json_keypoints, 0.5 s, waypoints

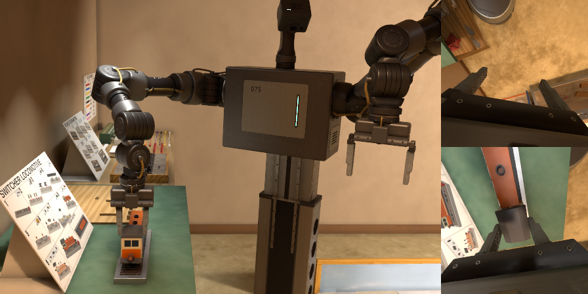R 544 -232 119, 0 0 -100, -55 84 0, 55. L 439 367 349, 0 0 -100, 0 100 0, 110. Base. Camera 1477 489 605, -88 -44 -21, -45 89 4
{"right": {"points": [543.8, -231.5, 238.7, 564.4, -262.8, 118.7, 523.3, -200.2, 118.7]}, "left": {"points": [439.1, 366.7, 469.1, 439.1, 431.7, 349.1, 439.2, 301.7, 349.1]}, "base": [0.0, 0.0, 0.000]}

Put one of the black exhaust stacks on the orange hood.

{"right": {"points": [544.1, -231.5, 237.6, 567.6, -267.4, 117.5, 520.4, -195.6, 117.6]}, "left": {"points": [439.5, 366.4, 469.1, 439.5, 431.3, 349.1, 439.5, 301.3, 349.1]}, "base": [0.0, -0.1, 0.000]}
